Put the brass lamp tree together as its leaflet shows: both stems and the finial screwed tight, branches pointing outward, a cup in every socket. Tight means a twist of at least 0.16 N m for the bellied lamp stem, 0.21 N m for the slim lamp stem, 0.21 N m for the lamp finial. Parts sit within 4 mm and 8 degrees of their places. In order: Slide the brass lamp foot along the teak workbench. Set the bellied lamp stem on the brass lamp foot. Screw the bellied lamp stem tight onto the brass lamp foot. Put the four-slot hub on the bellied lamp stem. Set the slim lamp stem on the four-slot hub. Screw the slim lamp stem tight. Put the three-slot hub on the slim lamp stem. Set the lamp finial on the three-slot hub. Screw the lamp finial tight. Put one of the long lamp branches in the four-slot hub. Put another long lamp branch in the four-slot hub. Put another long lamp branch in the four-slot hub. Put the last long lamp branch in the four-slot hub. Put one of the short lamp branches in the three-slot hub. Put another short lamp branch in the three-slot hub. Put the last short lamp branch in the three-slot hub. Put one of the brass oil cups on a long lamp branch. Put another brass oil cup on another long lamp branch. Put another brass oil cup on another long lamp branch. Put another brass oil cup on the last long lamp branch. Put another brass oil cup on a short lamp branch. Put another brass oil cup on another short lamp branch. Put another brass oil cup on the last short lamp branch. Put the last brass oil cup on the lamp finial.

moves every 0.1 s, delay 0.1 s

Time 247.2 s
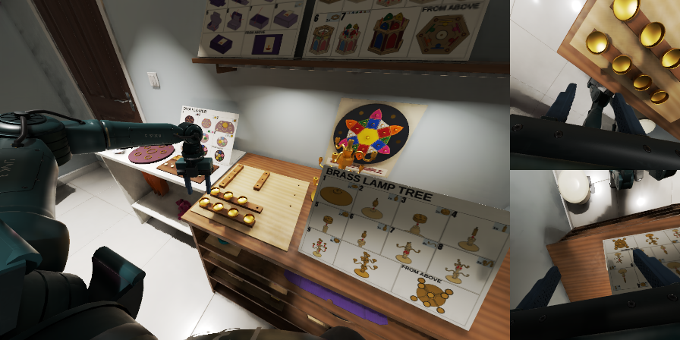C535 R625538257500600500410500543110e625517190 L451608364499599484600501500055e404533318 E525535

hold
hold
hold
L498507505500498500500
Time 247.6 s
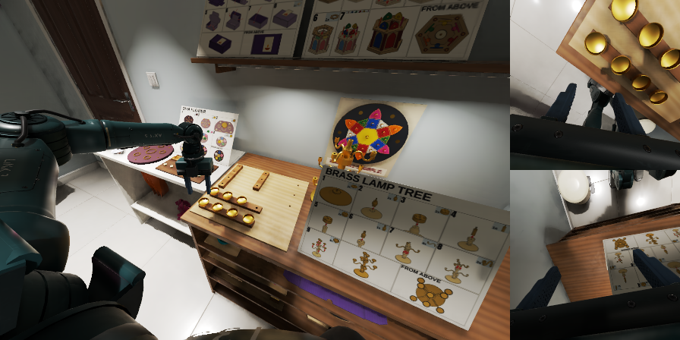C535 R625538257500600500410500543110e625517190 L451608364499599484600501500055e404533318 E525535

L496515512500495500500
L494526521499491499500
L492533527499488499500
L492530524500489499500
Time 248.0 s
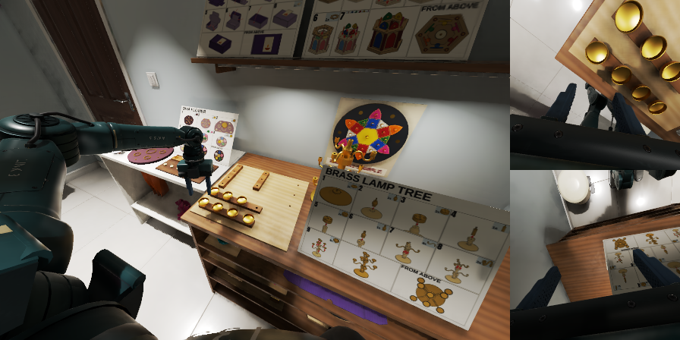C535 R625538257500600500410500543110e625517190 L449616370501598483600501509055e409537322 E525535

L495521516501492499500
L498510508
L499503503
L500500501500500500500
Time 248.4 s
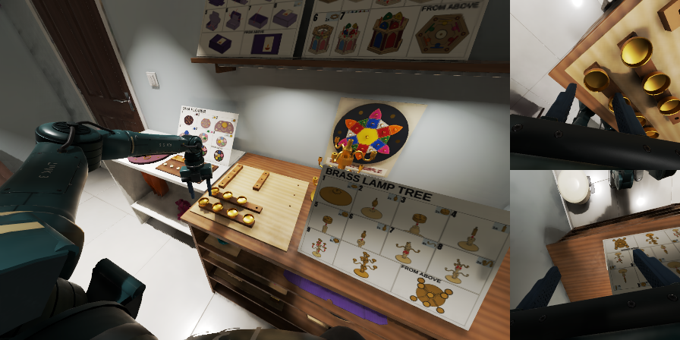C535 R625538257500600500410500543110e625517190 L447624376503598483598500518055e412540324 E525535

hold
hold
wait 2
L500502500
L500506500
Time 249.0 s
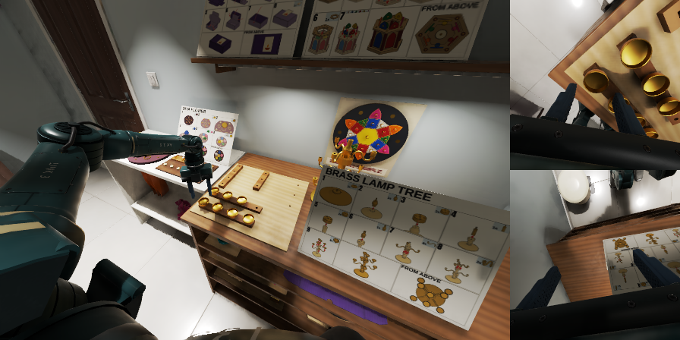C535 R625538257500600500410500543110e625517190 L447624376503598483598500518055e412540324 E525535

L500511500
L500514500500500501500
L501516500
L501515499
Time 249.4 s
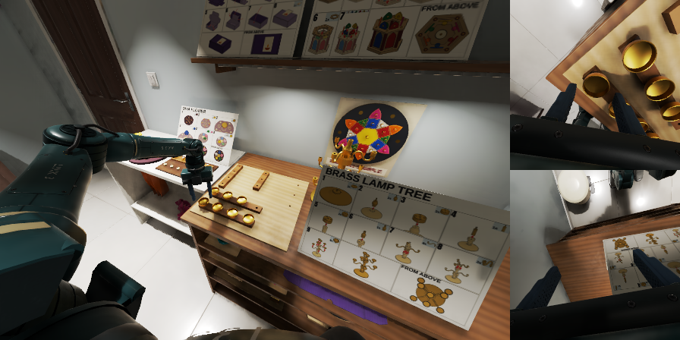C535 R625538257500600500410500543110e625517190 L447628376503598483598500518055e413542325 E525535

L500512499
L500508500
L500504500
hold
